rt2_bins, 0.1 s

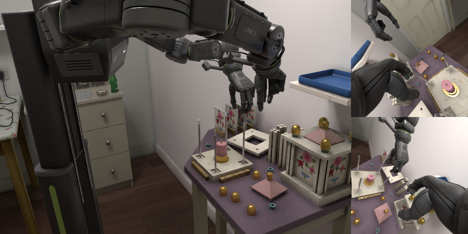R 516 -122 280, 0 0 -100, 43 90 0, 49, tips 12 8 104, 20 70 105, 5 70 105, -8 33 55, -18 32 50. L 476 45 204, 0 1 -100, -49 87 1, 36, tips 13 -15 105, 20 -64 106, 5 -63 105, -9 -34 56, -18 -33 50. Base. Camera 352 -877 555, -8 92 -37, 100 6 -6

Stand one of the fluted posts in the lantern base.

0 128 128 128 128 128 128 100 128 128 128 128 128 128 128 128 128 128 128 128 128 128 128 133 129 129 128 128 143 141 128 128 128 128 128 128 128 128 128 128 128 128 128 128 128 128 128 128
